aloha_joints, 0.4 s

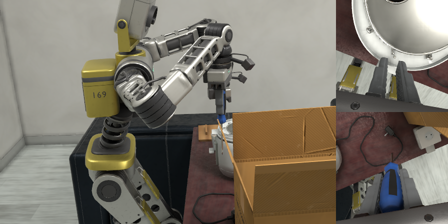R joints 117 80 -84 123 -66 115 -112, 298 -329 364, 0 0 -100, -33 -94 0, 24. L joints 103 15 -101 110 100 -79 97, 343 -3 212, 0 0 -100, 8 -100 0, 14. Torso joints 396. Base. Camera 128 -1618 817, 1 94 -33, 100 -4 -7
[1.800, 0.267, -1.760, 1.917, 1.741, -1.376, 1.690, 0.13, 2.047, 1.391, -1.459, 2.144, -1.157, 1.999, -1.959, 0.22, 0.396, 0.000, 0.000, 0.000]

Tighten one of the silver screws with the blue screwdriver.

[1.788, 0.269, -1.756, 1.900, 1.762, -1.380, 1.685, 0.13, 2.047, 1.390, -1.458, 2.143, -1.156, 1.999, -1.959, 0.00, 0.396, 0.000, 0.000, 0.000]
